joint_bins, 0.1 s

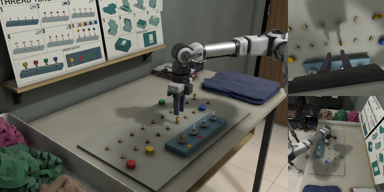R joints 56 91 -93 120 -91 87 -131, 658 29 86, 0 0 -100, 27 -96 0, 29. Torso joints 649. Base. Camera -42 793 597, 70 -59 -40, -64 -77 0

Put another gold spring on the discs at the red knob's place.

127 127 126 124 127 127 128 67 128 128 128 128
